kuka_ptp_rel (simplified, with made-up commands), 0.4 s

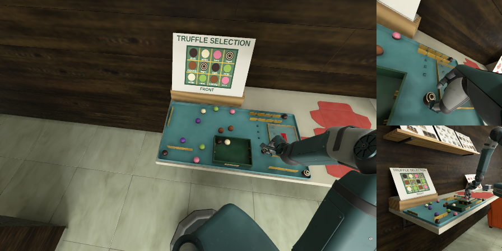R joints -28 40 122 -19 12, 501 264 53, -4 12 -99, 95 32 0, 23, tips 15 21 125, 15 73 126, 6 44 74. Torso joints 710. Base. Head 55 58. Camera -21 229 797, 30 43 -85, 82 -57 0

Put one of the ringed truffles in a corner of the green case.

PTP_REL {A1 -0.25, A2 3.77, A3 -1.13, A4 -2.64, A5 -0.20}
GRIP(10.8)
SET_thumb({thumb_x 0.3, thumb_y 8.3, thumb_z 0.0})
SET_index({index_x 1.0, index_y -9.8, index_z 0.2})
